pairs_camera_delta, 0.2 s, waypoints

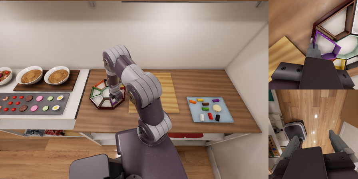R 523 675 258, 0 56 83, 21 81 -55, 94. L -128 79 871, -1 55 83, -71 -59 39, 2. Base. Head 78 56. Camera 844, 0 -56 -83

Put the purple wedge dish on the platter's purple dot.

R: position x=+1 y=+0 z=+0 | L: position x=-1 y=+20 z=+31 rotation rx=+0.1 ry=+0.4 rz=+0.3 grip=-2 | base forward=+0 left=+0 turn_left=+0.0 | head pan=-0.1 tilt=+0.0
